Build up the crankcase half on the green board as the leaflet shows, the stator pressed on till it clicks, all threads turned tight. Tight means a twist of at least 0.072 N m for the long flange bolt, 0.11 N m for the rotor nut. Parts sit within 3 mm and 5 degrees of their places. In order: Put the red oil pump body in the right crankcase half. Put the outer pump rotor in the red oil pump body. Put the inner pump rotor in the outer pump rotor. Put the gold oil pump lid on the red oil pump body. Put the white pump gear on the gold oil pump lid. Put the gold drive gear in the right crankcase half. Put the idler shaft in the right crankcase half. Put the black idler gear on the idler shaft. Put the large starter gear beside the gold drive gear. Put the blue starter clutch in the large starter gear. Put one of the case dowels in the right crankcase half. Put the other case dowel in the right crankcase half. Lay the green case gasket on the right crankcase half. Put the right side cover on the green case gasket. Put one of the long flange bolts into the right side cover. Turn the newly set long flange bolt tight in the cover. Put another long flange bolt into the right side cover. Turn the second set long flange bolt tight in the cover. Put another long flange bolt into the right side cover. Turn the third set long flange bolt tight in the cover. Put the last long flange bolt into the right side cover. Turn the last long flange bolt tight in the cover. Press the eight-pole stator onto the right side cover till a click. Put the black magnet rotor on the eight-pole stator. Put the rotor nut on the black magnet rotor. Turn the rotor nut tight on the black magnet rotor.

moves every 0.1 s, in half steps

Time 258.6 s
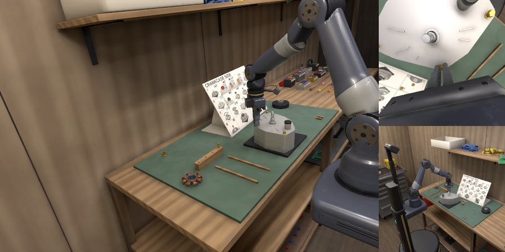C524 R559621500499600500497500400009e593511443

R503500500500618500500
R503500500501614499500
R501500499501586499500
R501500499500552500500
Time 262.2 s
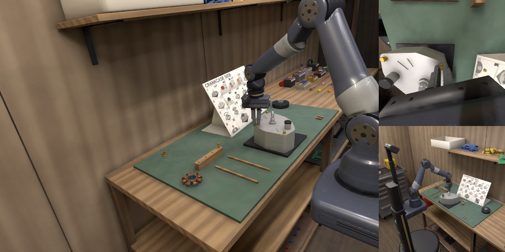C524 R559621500500600500413500549009e593511443

R501500499500602500500
R501500499500616500500
R501500499500618500500
R503500500501618501500
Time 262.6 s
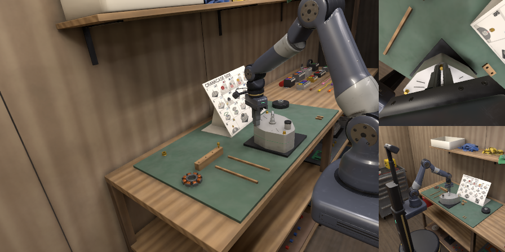C524 R559621500500600500471500596009e593511443

R503500500501618501500
R501500499500620500500
R501500499500620500500
R501500499500618500500
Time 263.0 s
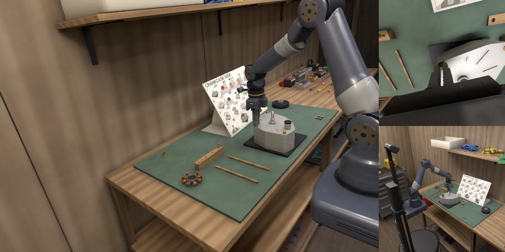C524 R559621500500600500566500576009e593511443

R501500499500618500500
R501500499500618500500
R503500500500620500500
R503500500500618500500
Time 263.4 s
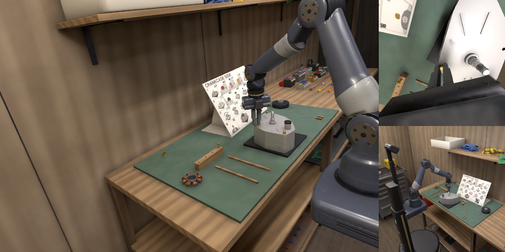C524 R559621500500600500600500496009e593511443

R501500499500618500500
R501500499500618500500
R501500499500620500500
R501500499500618500500
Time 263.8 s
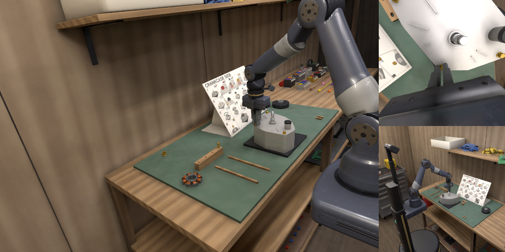C524 R559621500500600500559500419009e593511443

R503500500500618500500
R503500500500618500500
R503500500500618500500
R501500499500620500500
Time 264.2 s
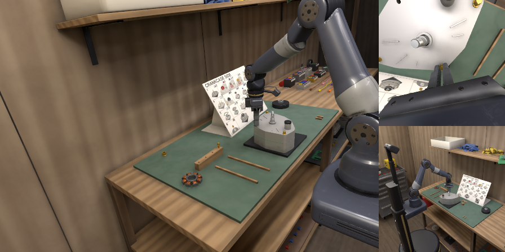C524 R559622500500600500474500404009e593511443

R501500499500612500500
R501500499500584500500
R501500499500550500510
R503500500500508500508
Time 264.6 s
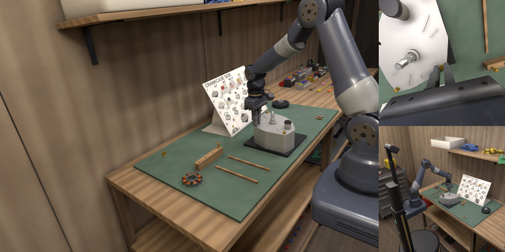C524 R559622500500600500428500430017e593511443

R501498501500470500500
R500498500500430500500
R501500499500398500500
R501500499500384500500
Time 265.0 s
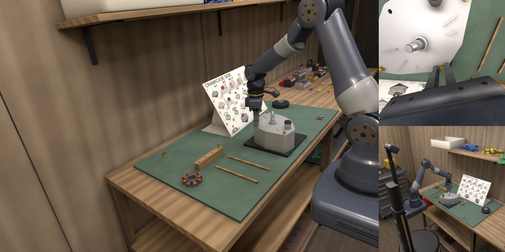C524 R559622500500600500480500402017e593511443

R501498499500382500500
R500498500500382500500
R500498500500382500500
R501500499500382500500
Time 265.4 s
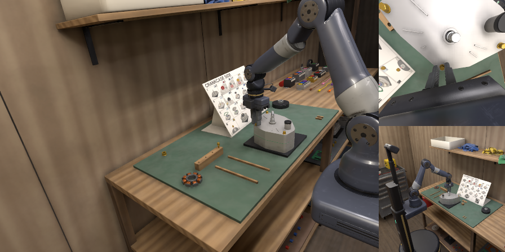C524 R559622500500600500564500424017e593511443

R501500499500382500500
R501498499499382501500
R500498500499382501500
R503498500500382500500
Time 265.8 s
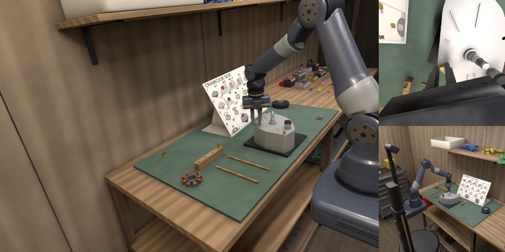C524 R559622500500600500600500502017e593511443

R501500499500380500500
R501500499500380500500
R500500500500384500500
R501498499500382500500
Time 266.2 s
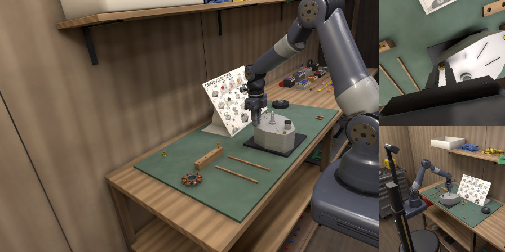C524 R559622500500600500561500579017e593511443

R501498499500382500500
R501498499500380500500
R500500500500382500500
R500500500500382500500
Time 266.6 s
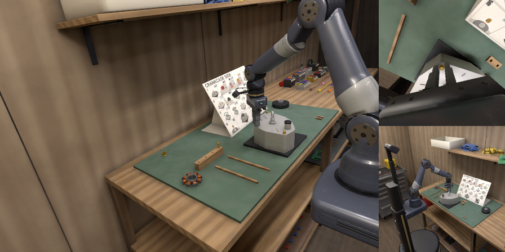C524 R559622500500600500476500597017e593511443

R501500499500382500500
R501498499500382500500
R501498499500388500500
R503498500500416500500
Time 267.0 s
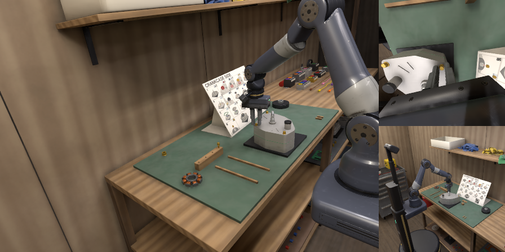C524 R559622500500600500411500546017e593511443

R503500500500448500500
R501500499500474500500
hold
hold
hold
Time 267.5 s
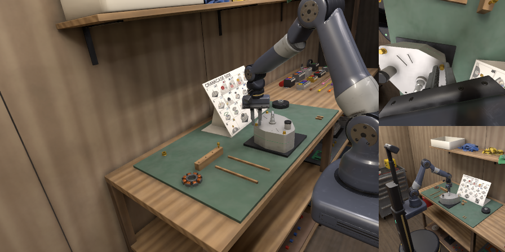C524 R559622500500600500405500530017e593511443

R500498500501518501483
R500498500501538501500
R501498499500568500500
R503500500500596500500
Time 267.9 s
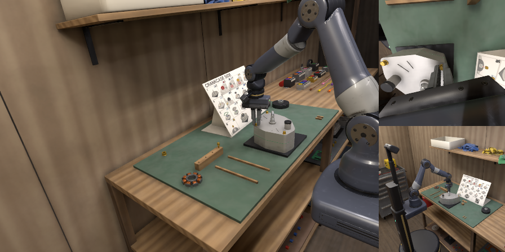C524 R559622500500600501418499557009e593511443

R503500500500608500500
R501500499500610500500
R501500499500610500500
R501500499500610500500
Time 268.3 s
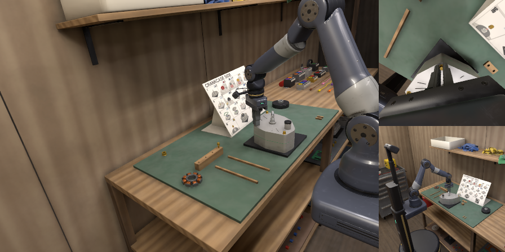C524 R559622500500600500486500599009e593511443

R501500499500610500500
R501500499500610500500
R503500500500612500500
R503500500500612500500
